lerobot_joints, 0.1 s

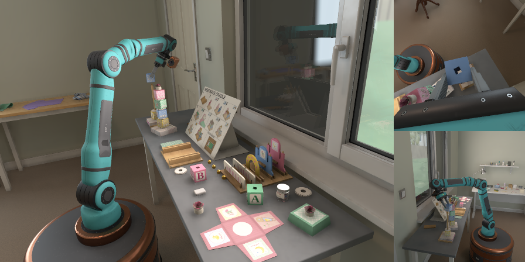R joints -33 15 74 30 109 63, 573 457 335, -51 23 -83, 41 91 0, 50. Base. Camera 1 -1142 553, 45 82 -35, 86 -50 -7
{"j1.pos": -33.0, "j2.pos": 14.8, "j3.pos": 73.6, "j4.pos": 29.7, "j5.pos": 109.0, "j6.pos": 62.6, "grip.pos": 46, "forward.pos": 0.0, "left.pos": 0.0, "turn_left.pos": 0.0}

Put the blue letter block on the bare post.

{"j1.pos": -33.5, "j2.pos": 15.9, "j3.pos": 73.2, "j4.pos": 29.9, "j5.pos": 108.0, "j6.pos": 62.8, "grip.pos": 37, "forward.pos": 0.0, "left.pos": 0.1, "turn_left.pos": 0.0}
